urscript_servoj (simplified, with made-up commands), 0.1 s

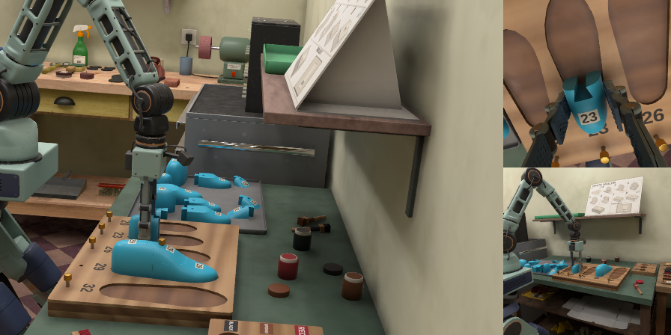R joints 25 24 -3 119 2 37 -29, 397 -191 60, -1 0 -100, -1 -100 0, 46. Torso joints 291. Base. Camera 593 -1533 573, 2 97 -26, 100 0 8
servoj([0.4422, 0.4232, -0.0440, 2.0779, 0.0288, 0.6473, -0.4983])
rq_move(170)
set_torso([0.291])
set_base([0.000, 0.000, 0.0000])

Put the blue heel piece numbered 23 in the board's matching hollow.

servoj([0.4411, 0.4261, -0.0437, 2.0814, 0.0291, 0.6409, -0.4972])
rq_move(142)
set_base([0.000, 0.000, -0.0001])
